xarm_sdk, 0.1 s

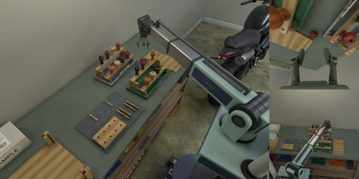R 797 -331 1026, 14 -20 -97, 81 59 -1, 60. Base. Camera 210 593 1732, 40 -55 -74, -81 -58 -1
arm.set_servo_cartesian([797.4, -331.2, 1025.7, -179.5, 14.0, 126.2])
arm.set_gripper_position(529)
base.move(0.0, 0.0, 0.0)

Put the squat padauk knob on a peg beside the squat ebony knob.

arm.set_servo_cartesian([801.3, -333.2, 968.7, -179.7, 18.0, 105.6])
base.move(-0.3, 0.0, 0.0)
